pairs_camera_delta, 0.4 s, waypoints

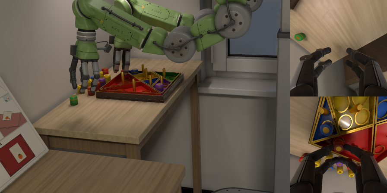R -97 -102 1879, -10 94 31, 17 33 -93, 22, tips 18 -19 146, 18 20 146, -18 7 142, -18 -7 143. L -195 -32 1539, -8 96 26, 52 26 -81, 38, tips 18 27 147, 18 -27 146, -18 -27 146, -18 27 146. Base. Camera 1340, -6 -94 -34

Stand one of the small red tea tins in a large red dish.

R: position x=+0 y=+9 z=+3 rotation rx=+0.0 ry=+0.0 rz=+0.1 grip=-15 thumb thumb_x=+0 thumb_y=+9 thumb_z=-3 index index_x=+0 index_y=-14 index_z=-4 middle middle_x=+0 middle_y=-1 middle_z=-1 ring ring_x=+0 ring_y=+2 ring_z=-1 | L: position x=+0 y=+0 z=+0 grip=-1 thumb thumb_x=+0 thumb_y=+0 thumb_z=+0 index index_x=+0 index_y=-1 index_z=+0 middle middle_x=+0 middle_y=+0 middle_z=+0 ring ring_x=+0 ring_y=+0 ring_z=+0 | base forward=+0 left=+0 turn_left=+0.0
